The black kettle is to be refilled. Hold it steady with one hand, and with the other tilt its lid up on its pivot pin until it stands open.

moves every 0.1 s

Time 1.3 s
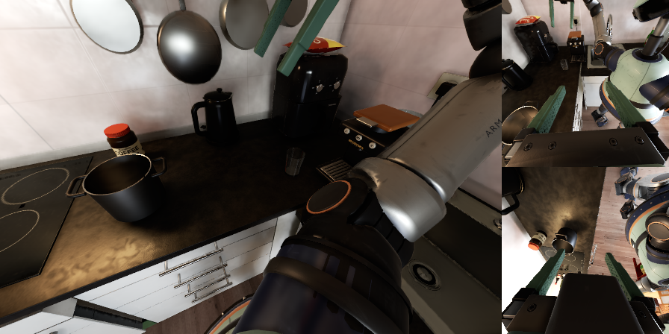C542 R506512326450586491536511407080e584509310 L433514261580544541546498411080e390539187

R500500500500500500468
R499504504502500500500
R497511510505501500500
R494520519509502500500
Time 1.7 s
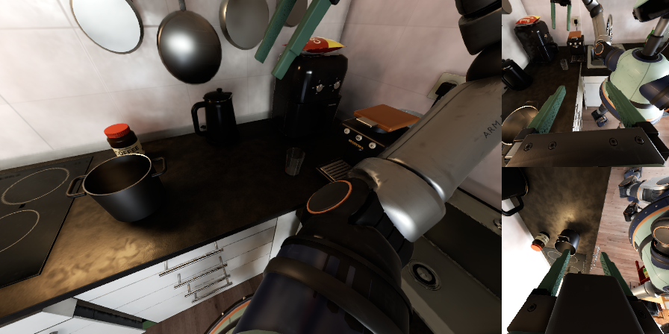C542 R505515329450586496535516408055e585510310 L433514261580544541546498411080e390539187

R490527528513503500500
R485532535516504500500
R481534539517504499500
R478533540517504499500
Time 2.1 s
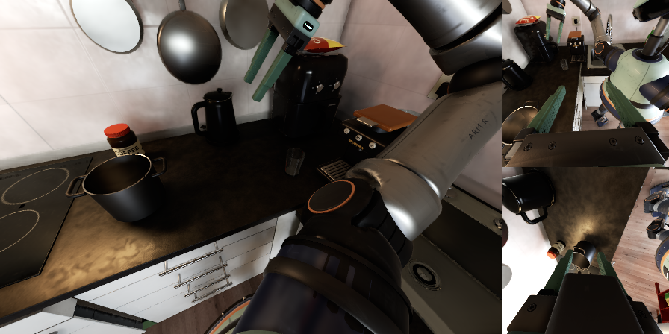C542 R498529344451585519530537412048e586515314 L433514261580544541546498411080e390539187

R476531541517504500500
R474530541516504500500e492497508
R472529540516504500500
R470527540516504500500
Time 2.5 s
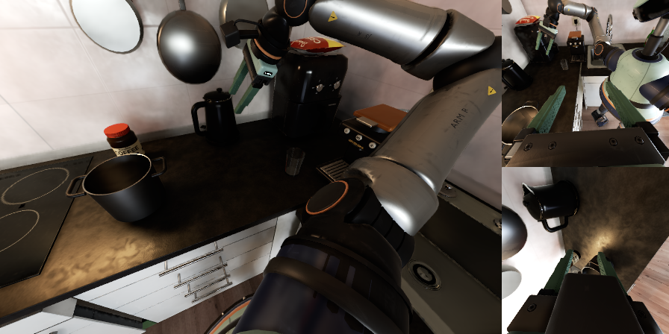C542 R487542361453578541525557422048e582514318 L433514261580544541547498411080e390539187

R469525541516504500500
R470523542516505501500
R469523542516504501500
R469521541516504500500
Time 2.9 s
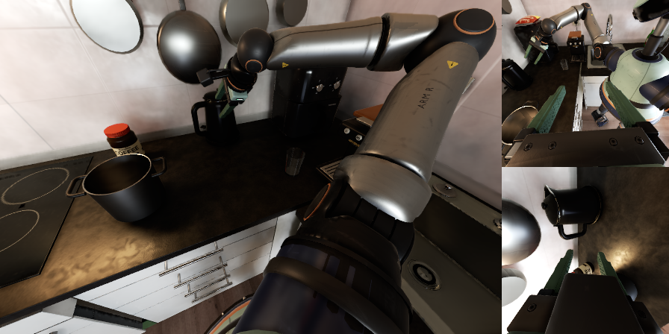C542 R473552379457566561521573435048e570508325 L433514261580544541547498412080e390539187

R469520541516504500500
R468519542516504501500
R469518544516504501500
R470516545517504500500
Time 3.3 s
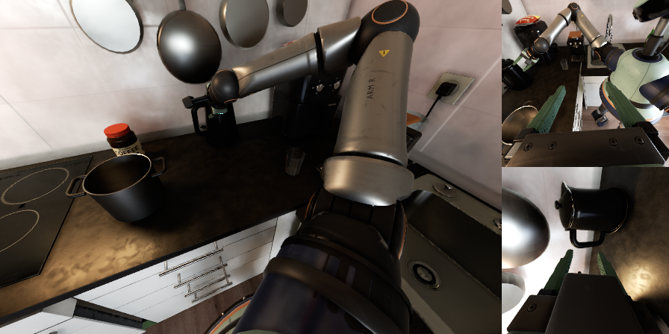C542 R460561398461550577518586453048e551506334 L433514261580544541547498412080e390539187

R470516546518504500500
R473514544518504501500
R478511541516504501500
R483507534513503501500
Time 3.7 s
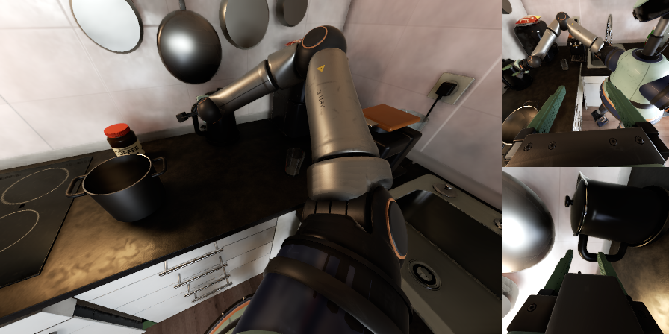C542 R450566415466530589517595474048e531513342 L433514261580544541547498412080e390539187

R489504524510502501500
R495502515506501501500
R498500507
R499499502501501500500
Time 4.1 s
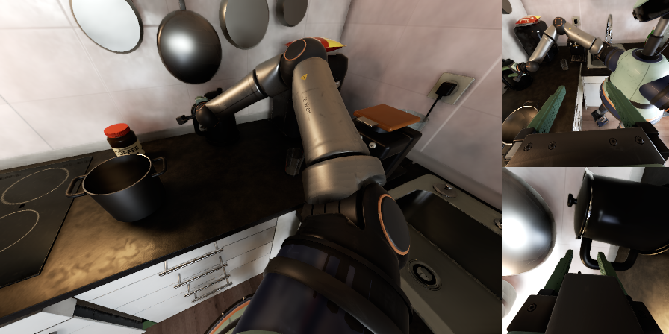C542 R447567421467524591515597481048e525517344 L433514261580544541546498411080e390539187

hold
R500500500500500500500
hold
R501500500
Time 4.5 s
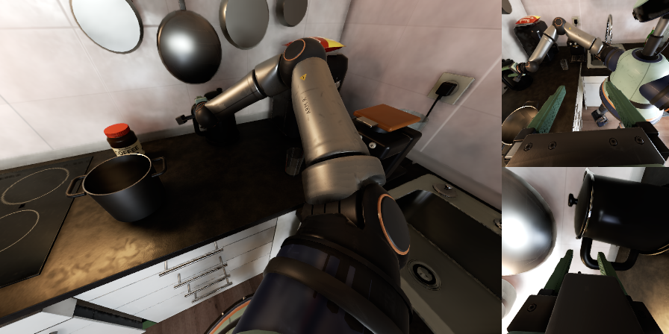C542 R447567421467523591515597481048e524517344 L433514261580544541546498411080e390539187

R500501504
R500503511500501500500
R499505516
R497505518
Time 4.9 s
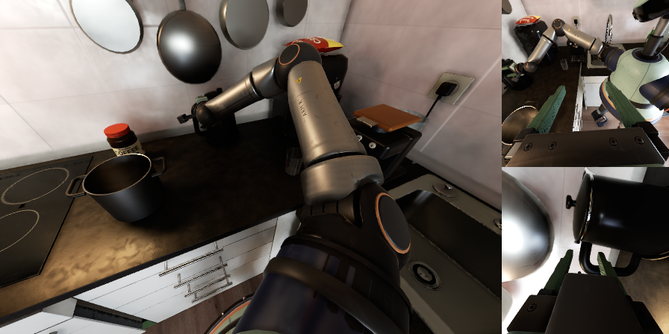C542 R447568426468523592515597481048e523519344 L433514261580544541546498411080e390539187

R496505517
R496504516
R496504515
R496504514500500500460
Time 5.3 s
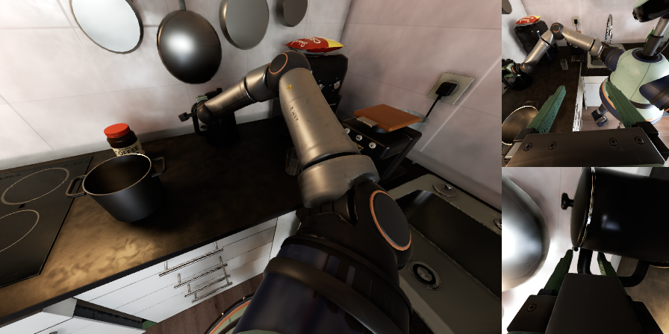C542 R445570433468523592515597481048e518522345 L433514261580544541546498411080e390539187

R498503510500500500460
R500501505500500500460
R500500501500500500464
R500500500
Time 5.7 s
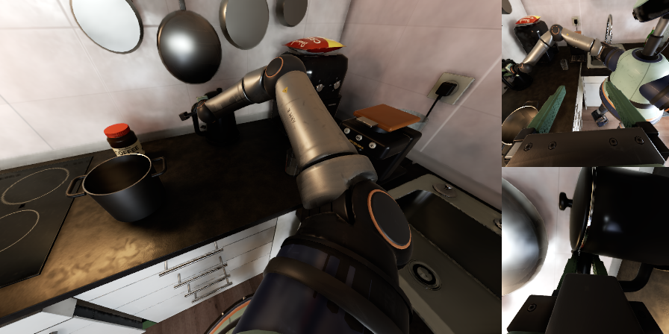C542 R445570435468523592515597480025e517523345 L433514261580544541546498411080e390539187

hold
hold
R501492499
R501485495501499499500
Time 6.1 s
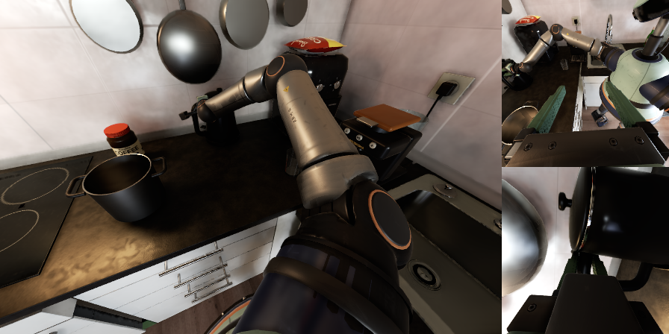C542 R445570434467525591515597479025e517523345 L433514261580544541546498411080e390539187

R502475485502496499500
R503468472503493499500
R507469460503489499500
R509474454503486499500
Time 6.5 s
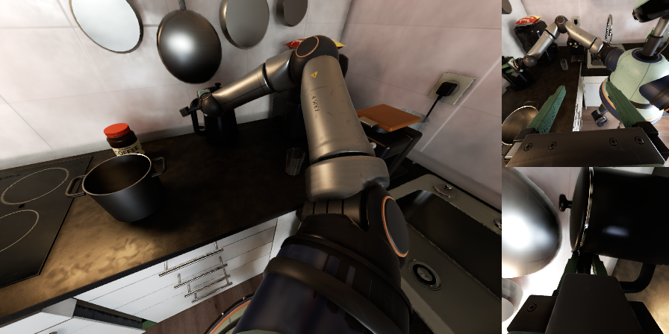C542 R448562421457526586517596480025e530516343 L433514261580544541546498411080e390539187

R510478451504484499500
R510481448504483499500e555507494
R510483447504483500500e557522495
R510484450504484500500e556536496
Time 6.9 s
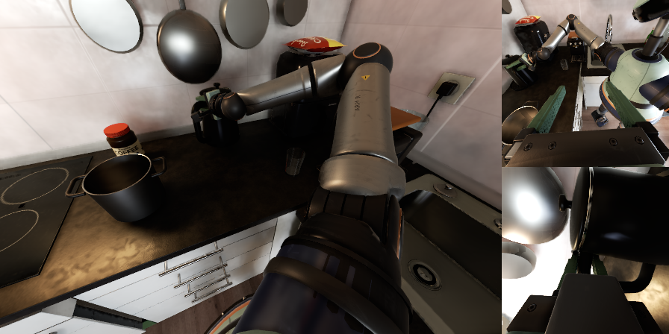C542 R453558400438526574521596484025e554519341 L433514261580544541546498411080e390539187

R508486460504486500500e544539496
R505488471504489500500e529537497
R503489476505491500500e523531496
R503489476505491500500e518521494
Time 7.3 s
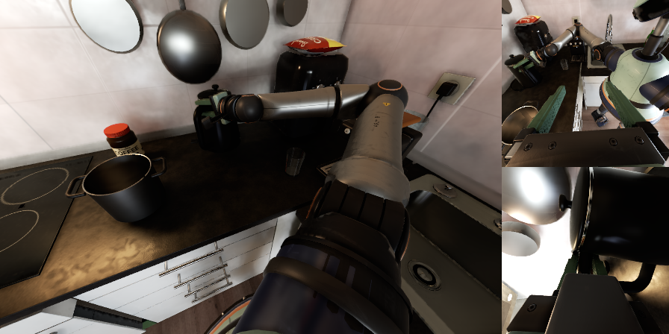C542 R456556387428526564523596487025e569533339 L433515261580544541546498411080e390539187

R503489473504490501500e516504490
R506489466504488501500
R510490461504486500500e522476476
R513490458503485499500e524481473
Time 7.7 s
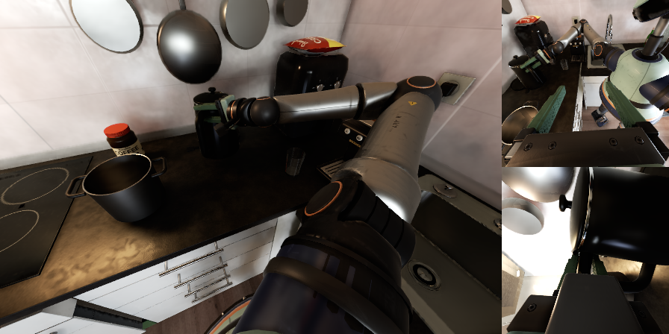C542 R459555373416524549524597492025e577530332 L433515261580544541546498411080e390539187

R513491455504483499500e523490473
R511493455504482499500e522492474
R510492456504481500500 L500500499500500500464
R510493459504482500500 L501502502500499501500
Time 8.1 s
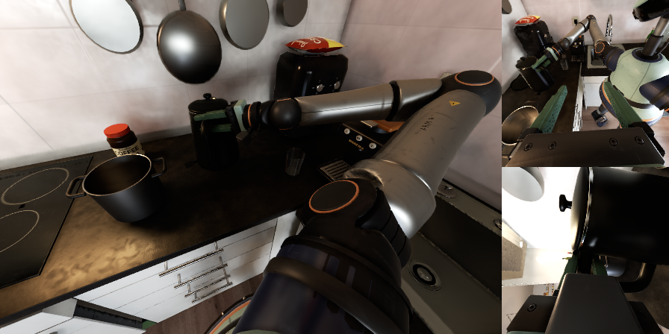C542 R463554354406524525525597499025e586525321 L433515261580544541547498412069e390539187

R510496460503482500500 L503504505499498503500
R509498461503482500500e501479481 L505506511498497504500
R509499462503481500500e497477484 L506508517497496505500
R508500464503482501500e494477488 L507510523496495507500
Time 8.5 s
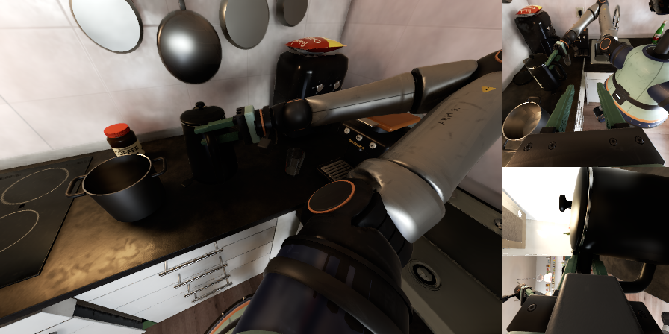C542 R467555338403524499524597506025e587516313 L435518268575551543551498414044e391537190

R508503464503482501500e493483494 L508512529496494508500
R508507466503482501500e494491500 L508512533497494508500
R509511467503482501500e491492504 L508512535497495508500
R508517471502484501500e489496511 L507511535497495507500
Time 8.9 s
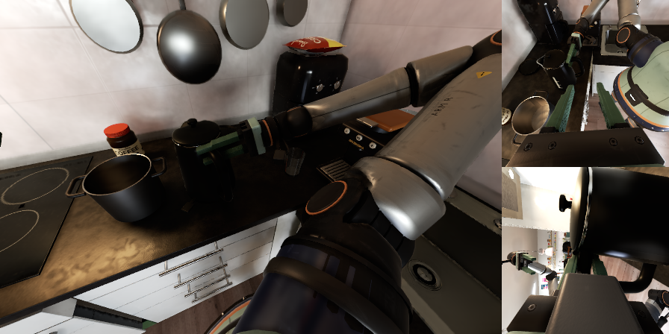C542 R470560324406523473521597512025e583511313 L438523282565562545558499418044e393532199

R507522475502486501500e488499515 L507510534497495506500
R505524483502490501500e490505517 L507511533497496506500
R504522490502495501500e492508514 L508512534498496506500
R502518496e492505511 L508513534498496505500
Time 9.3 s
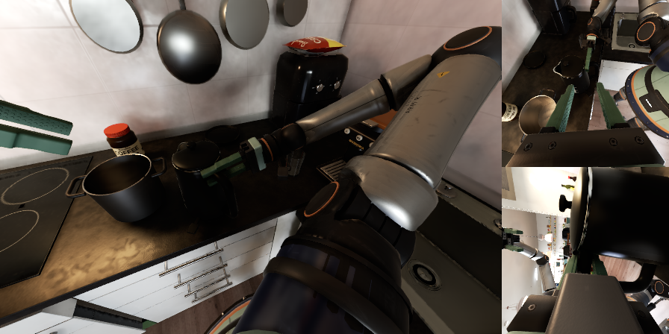C542 R472571318411524462519597515025e578512320 L442528297556569546562501422044e398527210

R501515498e495506509 L509513533498497504500
R501509499500499500500e497507507 L510514532499497503500
R501506500497500498500e496504505 L511516531499497503500
R501505500493500496500e494501505 L511518530499498503500
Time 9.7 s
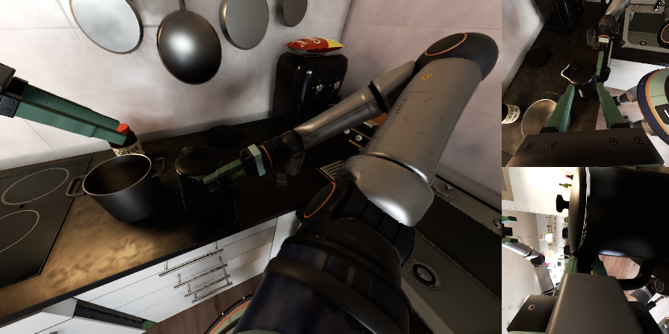C542 R472575318411524461521597511024e576514324 L446535312551573546565502424044e404525221

R501507500489500494500e492500507 L511519529499498503500
R501509500484501492500e490500508 L513521528
R501510501481502488500 L514522527500498501500
R501512502481502487500 L513523525500499501500
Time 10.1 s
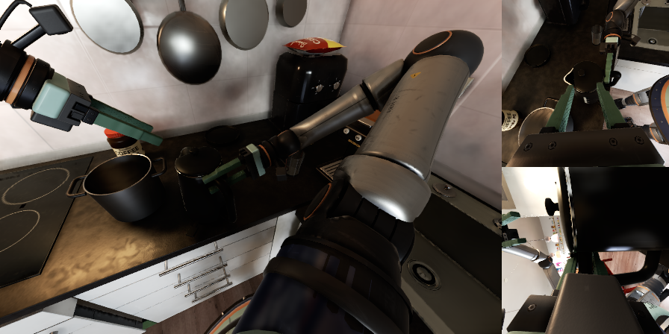C542 R472575317413522455527596494027e573513327 L451544324548575546567503426044e410527231

R501513503481502486500 L513523523500499501500
R501514504480502486500 L512521519
R500514505480503485500 L510519515
R500515505482503486500 L507514512
